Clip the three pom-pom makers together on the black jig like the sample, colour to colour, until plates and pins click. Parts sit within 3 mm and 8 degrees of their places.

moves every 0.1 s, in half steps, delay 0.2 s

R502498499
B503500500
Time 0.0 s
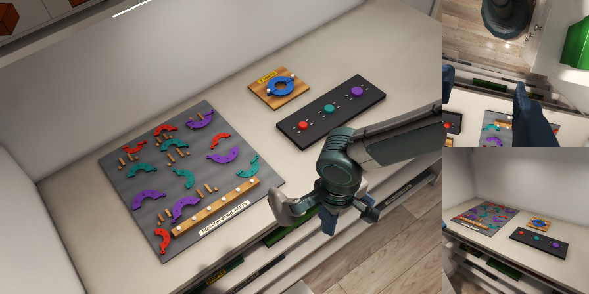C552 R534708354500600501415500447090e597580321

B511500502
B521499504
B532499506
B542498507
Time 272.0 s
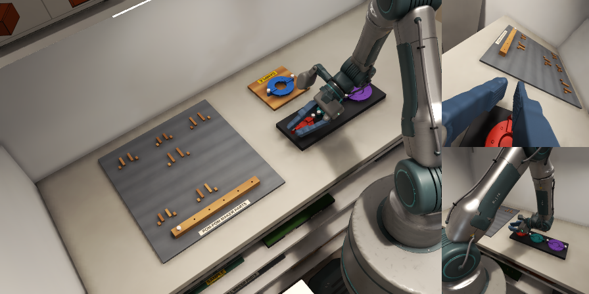C552 R521747452422548460445477580015e578628442

R390498405500500500500
R392498406
R390498407
R390496407
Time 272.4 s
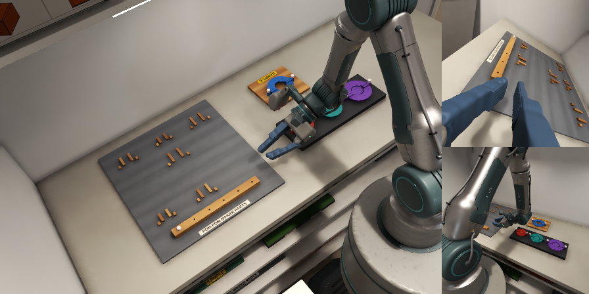C552 R498747433422549460444477580015e562625432

R390496407
R392496408
R392498408
R391498410
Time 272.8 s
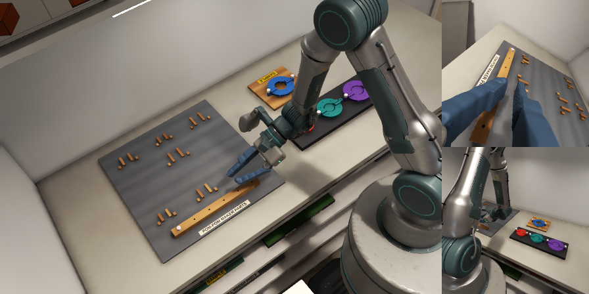C552 R475747413423549460444477580015e545625419

R391496410
R399496416
R414498429
R436504448
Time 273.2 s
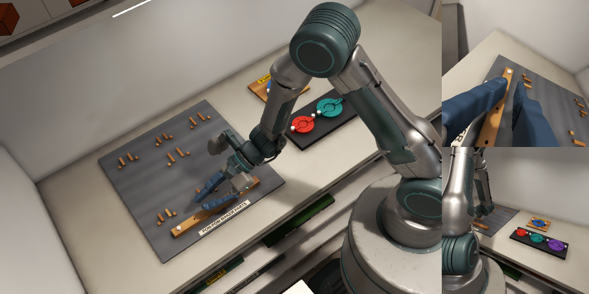C552 R452747394423549460444477580015e532627405

R460512467
R480518484
R493518494500500500500
R498512499
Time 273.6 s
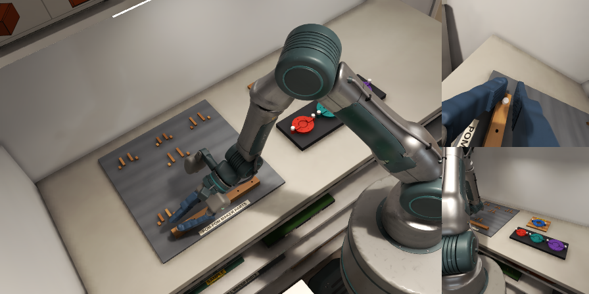C552 R438749382422549460444477580015e524630396

hold
hold
hold
hold
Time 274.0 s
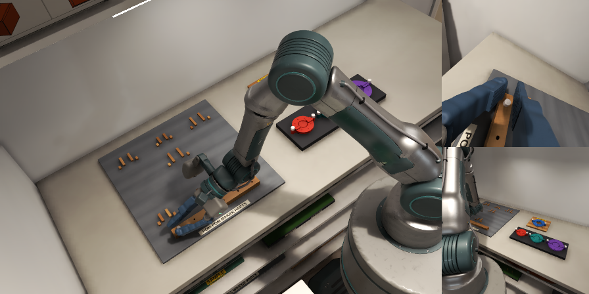C552 R437752381423549460444477580015e522633396

hold
R506496502
hold
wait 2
R499502504
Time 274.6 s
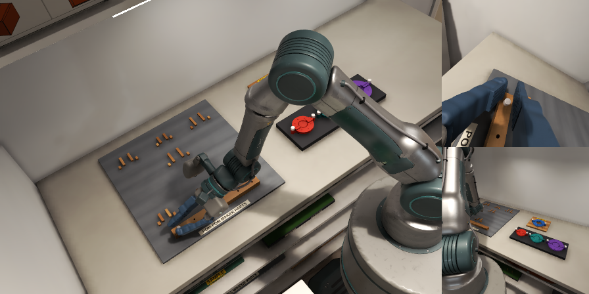C552 R437752382422549460444477580015e522633396

R494506505
R494510505
R499510502
R502508501
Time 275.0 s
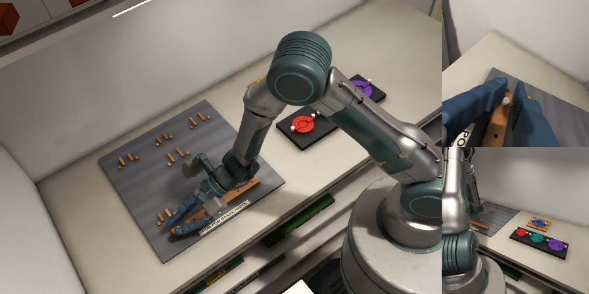C552 R436753382423549460444477580015e521634397

R504506499
R505506497
R505504497
R503502497
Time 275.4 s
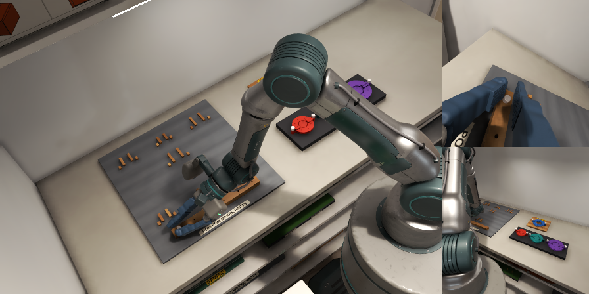C552 R436756383422549460444477580015e520636397

R502502499500500500493
hold
R502500501
hold
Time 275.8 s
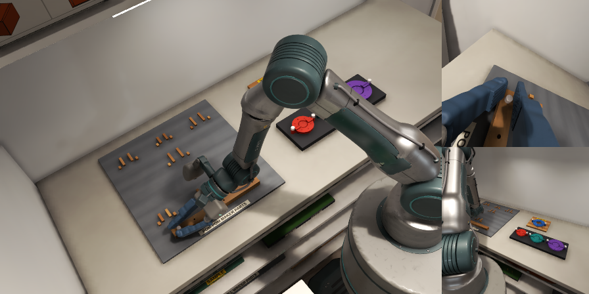C552 R436756382422549460444477580015e519636397

hold
hold
R502500501500500500497
hold
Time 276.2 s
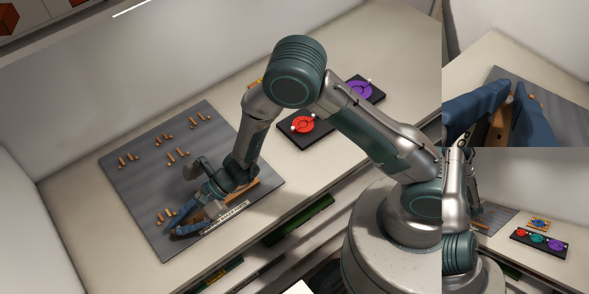C552 R436756382422548460444477580010e519636397

hold
R502488501
R504472501
R504454501
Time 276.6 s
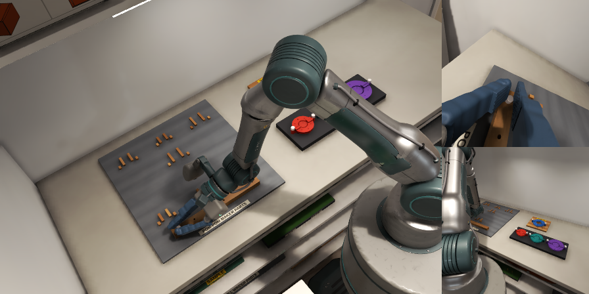C552 R436756382422548459444477580009e519636398

R510448503
R521448514502502501500
R539454530500504500500
R564470552500506500500
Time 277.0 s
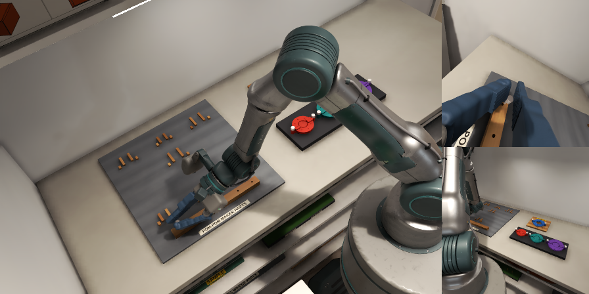C552 R437747383422549460444477580009e524631396

R584484570500508500500
R599494583500508500500
R608496588500508500500
R611498591500510500500
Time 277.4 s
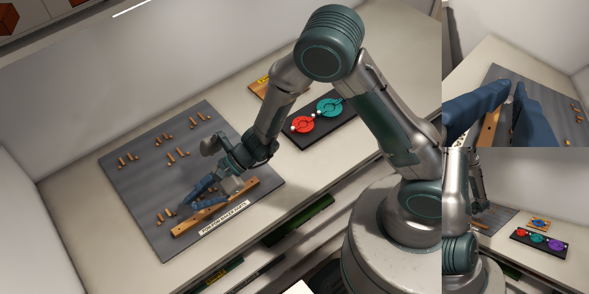C552 R451742395421549464448477582009e534624401

R611498591500510500500
R611498591500510500500
R611498591500510500500
R611500591500510500500
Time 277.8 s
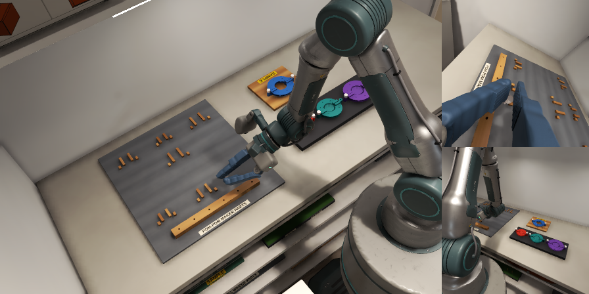C552 R474742414418549469454477586009e547621412

R608498592500510500500
R610500593500510500500
R610500593500510500500
R610500593500510500500
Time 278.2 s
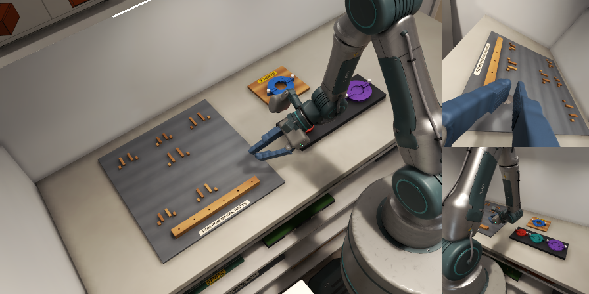C552 R497742434416548475461477589009e562620424

R608498592500510500500
R609498590501508498500
R608500592501508498500
R608500592500510500500
